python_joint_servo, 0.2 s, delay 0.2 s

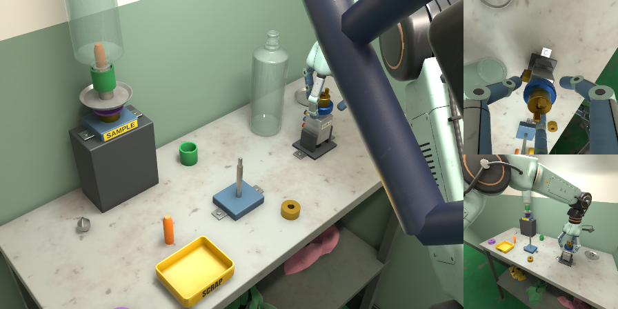R joints 45 31 70 8 71 156, 410 -404 119, 1 0 -100, -92 39 0, 66, tips 0 -41 146, 35 21 146, -35 21 146. Torso joints 183. Base. Camera 31 428 705, 46 -62 -64, -79 -61 3
arm.servo_j([0.787, 0.537, 1.229, 0.145, 1.243, 2.722])
arm.gripper.move(0.066)
arm.move_thumb(0.000, -0.041, 0.146)
arm.move_index(0.035, 0.021, 0.146)
arm.move_middle(-0.035, 0.021, 0.146)
torso.move(0.183)
base.move(0.000, 0.000, 0.000)

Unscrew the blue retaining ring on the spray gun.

arm.servo_j([0.787, 0.537, 1.230, 0.145, 1.242, 2.722])
arm.gripper.move(0.032)
arm.move_thumb(0.000, -0.026, 0.146)
arm.move_index(0.023, 0.013, 0.146)
arm.move_middle(-0.022, 0.013, 0.146)
